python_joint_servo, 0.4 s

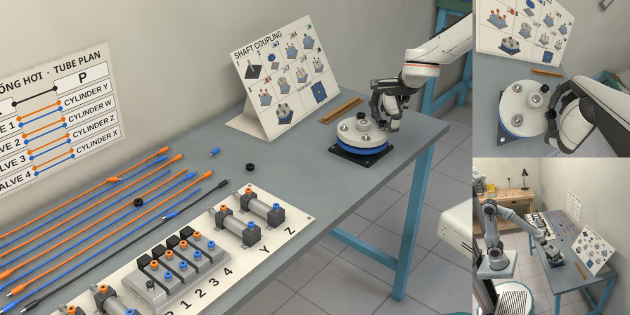R joints -10 0 136 -66 26 79, 535 30 80, 0 0 -100, 92 -40 0, 7, tips 18 45 155, 31 84 155, 9 63 99, -14 59 88, -31 57 79. Torso joints 516. Base. Camera -411 1035 880, 73 -39 -56, -50 -87 -4
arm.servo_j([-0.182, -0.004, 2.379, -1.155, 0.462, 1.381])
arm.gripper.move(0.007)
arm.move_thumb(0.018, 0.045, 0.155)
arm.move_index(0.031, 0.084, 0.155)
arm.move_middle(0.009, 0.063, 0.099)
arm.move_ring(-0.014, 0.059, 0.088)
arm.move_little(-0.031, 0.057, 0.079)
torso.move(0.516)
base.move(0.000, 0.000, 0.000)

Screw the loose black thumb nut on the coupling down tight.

arm.servo_j([-0.182, -0.003, 2.379, -1.156, 0.463, 1.383])
arm.gripper.move(0.009)
arm.move_thumb(0.024, 0.042, 0.155)
arm.move_index(0.025, 0.087, 0.155)
arm.move_ring(-0.014, 0.059, 0.087)
